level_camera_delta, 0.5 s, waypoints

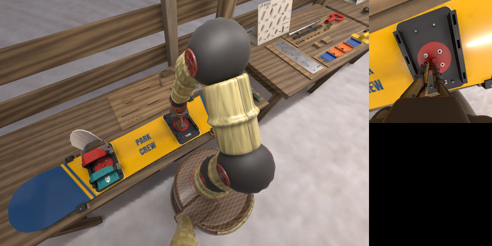R -26 811 417, 0 100 1, 96 0 29, 9. Base. Camera 867, 0 88 48, 100 0 0

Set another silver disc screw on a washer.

R500502499500500500504 B500500500
